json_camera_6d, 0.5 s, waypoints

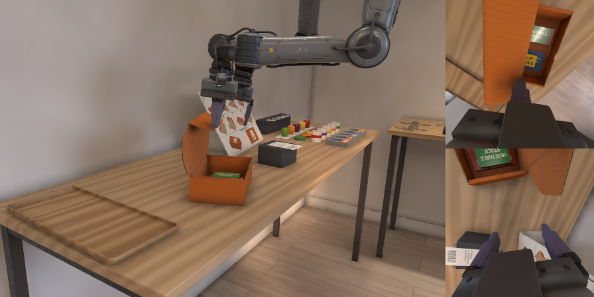R 37 -108 1317, -22 94 27, -96 -26 11, 86. L -21 -73 1037, -12 96 26, 98 15 -13, 0. Base. Camera 402, 2 -97 -24
{"right": {"position": [0.037, -0.108, 1.317], "rotation": [-0.168, 0.234, -0.958, -0.961, -0.256, 0.106], "gripper": 0.086}, "left": {"position": [-0.021, -0.073, 1.037], "rotation": [0.161, -0.236, 0.958, 0.980, 0.153, -0.127], "gripper": 0.000}, "base": [0.000, 0.000, 0.000]}

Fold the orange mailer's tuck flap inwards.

{"right": {"position": [0.037, -0.109, 1.318], "rotation": [-0.168, 0.234, -0.958, -0.961, -0.256, 0.106], "gripper": 0.086}, "left": {"position": [-0.034, -0.048, 1.045], "rotation": [0.161, -0.234, 0.959, 0.980, 0.155, -0.127], "gripper": 0.000}, "base": [0.000, 0.000, 0.000]}
